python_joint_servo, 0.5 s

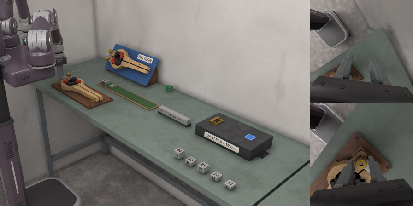R joints -53 69 13 61 0 38 89, 359 217 72, -1 0 -100, 59 81 -1, 37. L joints 44 11 41 114 0 14 -89, 259 383 188, 0 -1 -100, 70 71 -1, 44. Torso joints 869. Base. Camera -688 -1811 961, 60 66 -44, 74 -67 0
right.servo_j([-0.932, 1.199, 0.223, 1.058, 0.009, 0.668, 1.555])
right.gripper.move(0.037)
left.servo_j([0.773, 0.201, 0.713, 1.986, 0.006, 0.247, -1.555])
left.gripper.move(0.044)
torso.move(0.869)
base.move(0.000, 0.000, 0.000)

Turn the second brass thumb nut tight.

right.servo_j([-0.935, 1.197, 0.232, 1.049, -0.002, 0.673, 0.425])
